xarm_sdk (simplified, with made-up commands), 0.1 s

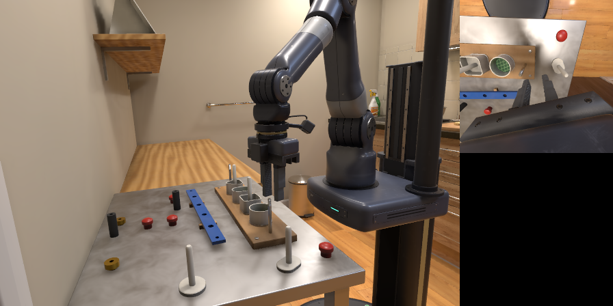R 408 190 131, 0 -1 -100, -31 95 -1, 27. Base. Camera 644 725 342, -26 -95 -20, -96 27 -6
arm.set_servo_cartesian([407.9, 189.8, 130.8, -179.6, -0.1, -162.1])
arm.set_gripper_position(205)
base.move(0.0, 0.0, 0.0)

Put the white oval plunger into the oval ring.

arm.set_servo_cartesian([410.0, 242.2, 117.2, -179.9, 0.2, -158.1])
base.move(-0.1, 0.2, 0.0)
